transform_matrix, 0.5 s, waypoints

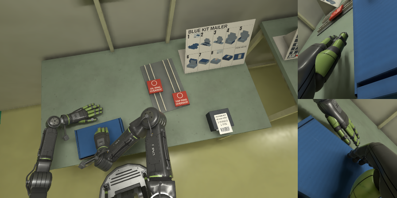R 386 -15 894, 13 1 -99, 99 3 13, 96, tips 13 -20 120, 21 103 125, 4 102 126, -13 103 121, -28 102 104. L 559 43 802, 5 -28 -96, -16 94 -29, 28, tips 55 -104 74, 27 -143 97, 5 -151 106, -17 -145 97, -40 -123 85. Base. Camera 181 -221 1945, 32 -10 -94, -31 -95 0
right matrix: -0.028 0.991 0.132 0.386 1.000 0.026 0.012 -0.015 0.008 0.132 -0.991 0.894; gripper: 0.096; thumb: 0.013 -0.020 0.120; index: 0.021 0.103 0.125; middle: 0.004 0.102 0.126; ring: -0.013 0.103 0.121; little: -0.028 0.102 0.104
left matrix: -0.985 -0.163 0.055 0.559 -0.172 0.944 -0.282 0.043 -0.006 -0.287 -0.958 0.802; gripper: 0.028; thumb: 0.055 -0.104 0.074; index: 0.027 -0.143 0.097; middle: 0.005 -0.151 0.106; ring: -0.017 -0.145 0.097; little: -0.040 -0.123 0.085
base: 0.000 0.000 0.000

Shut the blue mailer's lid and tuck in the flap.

right matrix: -0.022 0.982 0.187 0.402 1.000 0.022 0.003 -0.018 -0.001 0.187 -0.982 0.880; gripper: 0.092; thumb: 0.020 0.005 0.127; index: 0.021 0.102 0.125; little: -0.028 0.102 0.103
left matrix: -0.985 -0.163 0.054 0.560 -0.171 0.944 -0.281 0.043 -0.006 -0.287 -0.958 0.801; gripper: 0.029; thumb: 0.056 -0.104 0.074; index: 0.026 -0.143 0.097; middle: 0.005 -0.154 0.101; ring: -0.017 -0.145 0.096; little: -0.041 -0.124 0.084
